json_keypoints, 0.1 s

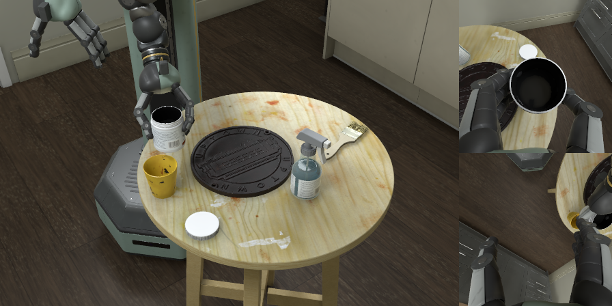R 560 14 1064, 0 0 -100, 0 100 0, 126, tips 0 -75 145, 23 74 147, 0 74 147, -23 74 147. L 581 223 905, 66 30 -69, 42 -91 0, 62, tips 0 42 145, 23 -31 147, 0 -37 146, -23 -36 147. Camera 1511 542 1655, -75 -15 -65, -18 98 -2
{"right": {"points": [560.1, 14.2, 1184.4, 559.8, -59.3, 1064.6, 559.7, 86.8, 1064.1], "thumb": [0.0, -75.3, 145.1], "index": [23.0, 73.6, 146.7], "middle": [0.0, 73.6, 146.7], "ring": [-23.0, 73.6, 146.7]}, "left": {"points": [501.7, 187.1, 987.8, 597.5, 185.7, 904.9, 563.6, 260.0, 904.7], "thumb": [0.0, 42.1, 144.6], "index": [23.0, -31.2, 146.5], "middle": [0.0, -37.3, 146.4], "ring": [-23.0, -36.4, 146.7]}}

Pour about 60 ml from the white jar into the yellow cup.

{"right": {"points": [559.9, 13.3, 1184.2, 559.7, -60.0, 1064.4, 559.5, 86.1, 1064.0]}, "left": {"points": [487.5, 148.4, 991.9, 577.4, 149.8, 905.6, 551.0, 211.4, 905.2], "thumb": [0.0, 11.5, 137.8], "index": [23.0, -15.8, 143.3], "middle": [0.0, -19.6, 143.1], "ring": [-23.0, -17.6, 143.4]}}
